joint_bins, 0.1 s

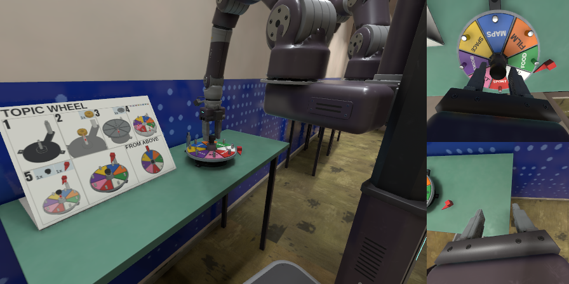R joints 33 25 49 85 89 33 34, 480 -315 186, 54 31 -79, 50 -87 0, 62. L joints -9 41 35 85 -1 18 -167, 441 130 105, 0 1 -100, 5 -100 -1, 49. Torso joints 787. Base. Camera -227 595 361, 77 -55 -32, -57 -82 3

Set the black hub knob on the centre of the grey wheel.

128 128 128 128 128 128 128 168 128 128 128 128 128 128 127 157 128 128 128 128
